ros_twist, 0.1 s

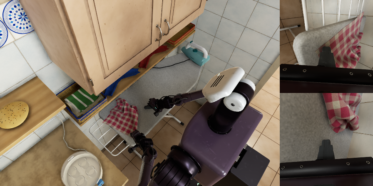R 531 -171 910, 67 28 -69, 64 26 73, 0. L 458 50 896, 70 -13 -70, 69 -12 71, 0. Base. Camera 41 399 2140, 40 -42 -81, -74 -68 -2

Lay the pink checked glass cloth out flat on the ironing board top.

right_twist: {linear: {x: 0.027, y: -0.002, z: 0.010}, angular: {x: 0.01, y: -0.02, z: 0.28}}
right_gripper: {position: 0.000}
left_twist: {linear: {x: -0.069, y: 0.004, z: -0.010}, angular: {x: 0.00, y: 0.00, z: 0.00}}
left_gripper: {position: 0.000}
cmd_vel: {linear: {x: 0.000, y: 0.000}, angular: {z: 0.00}}
